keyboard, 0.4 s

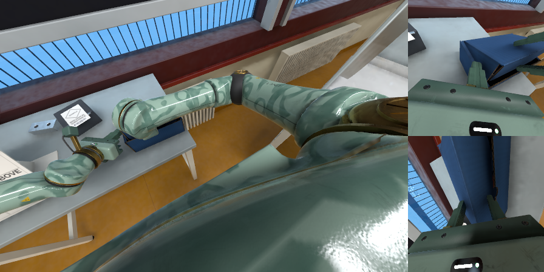R -211 407 292, -31 79 53, 39 62 -68, 49. L -315 432 259, 10 45 89, 99 -1 -10, 0. Base. Camera 1386, 0 87 49, 100 0 0

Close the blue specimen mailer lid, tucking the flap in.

R> d9 f17 s23 k3 e3 l2 z37 L> a9 r35 s4
